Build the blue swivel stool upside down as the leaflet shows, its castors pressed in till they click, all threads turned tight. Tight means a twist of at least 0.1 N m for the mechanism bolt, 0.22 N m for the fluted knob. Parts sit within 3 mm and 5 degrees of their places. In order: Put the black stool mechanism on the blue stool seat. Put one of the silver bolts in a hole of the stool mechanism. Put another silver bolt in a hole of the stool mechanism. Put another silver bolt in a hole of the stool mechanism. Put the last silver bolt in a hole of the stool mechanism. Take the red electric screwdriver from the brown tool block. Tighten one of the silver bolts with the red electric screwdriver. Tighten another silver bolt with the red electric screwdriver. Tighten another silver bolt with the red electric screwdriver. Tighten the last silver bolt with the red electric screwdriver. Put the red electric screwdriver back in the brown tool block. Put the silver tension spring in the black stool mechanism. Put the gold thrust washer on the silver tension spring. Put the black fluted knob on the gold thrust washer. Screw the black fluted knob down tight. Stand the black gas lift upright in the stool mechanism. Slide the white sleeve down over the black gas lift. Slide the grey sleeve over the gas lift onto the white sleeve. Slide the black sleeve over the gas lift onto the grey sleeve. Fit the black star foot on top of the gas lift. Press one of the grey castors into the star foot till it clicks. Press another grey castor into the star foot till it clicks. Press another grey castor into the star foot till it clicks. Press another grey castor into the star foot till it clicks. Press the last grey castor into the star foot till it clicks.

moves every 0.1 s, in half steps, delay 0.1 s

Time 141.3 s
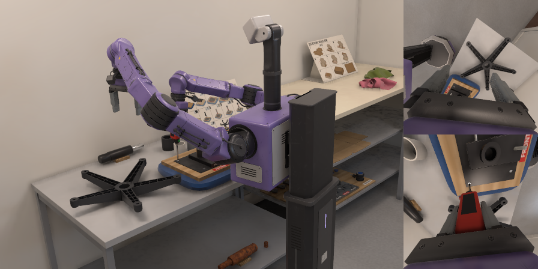C520 R461664743484598487566501425046e550635761 L428613648500600500413500549094e464593581

hold
R500496500
R503480499
R510462504
R536444518500502500500
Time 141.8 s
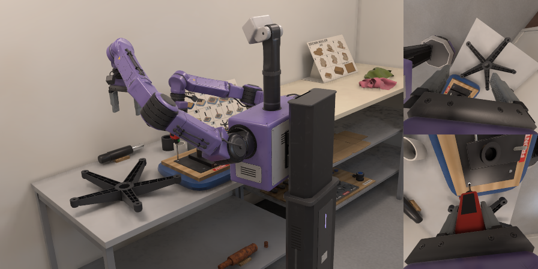C520 R461664743485598486566500425046e550634761 L428613648500600500413500549094e464593581

R568438531501506498500
R598454548501512498500
R614466559499520497500
R623474567500528496500
R629478565500534496500
